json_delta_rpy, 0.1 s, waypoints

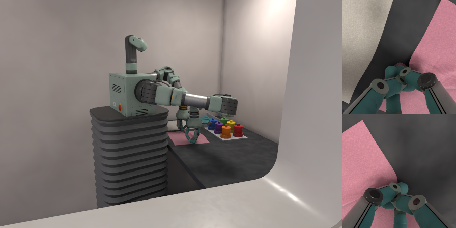R 339 -184 893, -2 -8 -100, -97 -23 4, 13, tips 0 7 143, -23 -7 130, -10 9 141. L 398 43 897, 2 11 -99, 68 -73 -6, 6, tips 0 0 147, -19 8 133, 10 -7 141. Base. Camera -479 -1257 1396, 50 83 -24, 86 -52 1

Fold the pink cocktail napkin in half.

{"right": {"position": {"x": 0.2, "y": 0.0, "z": -0.1}, "rotation": {"roll": -0.2, "pitch": -0.4, "yaw": 0.0}, "grip": 0.10, "thumb": {"thumb_x": 0.0, "thumb_y": 13.4, "thumb_z": -9.7}, "index": {"index_x": 1.6, "index_y": -4.7, "index_z": -1.5}, "middle": {"middle_x": 9.8, "middle_y": -8.3, "middle_z": -6.1}}, "left": {"position": {"x": 0.0, "y": 0.6, "z": -0.9}, "rotation": {"roll": 0.1, "pitch": 0.1, "yaw": 0.4}, "grip": 0.21, "thumb": {"thumb_x": 0.0, "thumb_y": -21.4, "thumb_z": -15.1}, "index": {"index_x": -2.1, "index_y": 4.2, "index_z": -3.7}, "middle": {"middle_x": 10.1, "middle_y": 18.2, "middle_z": -13.0}}, "base": {"forward": -0.2, "left": -0.4, "turn_left": 0.0}}
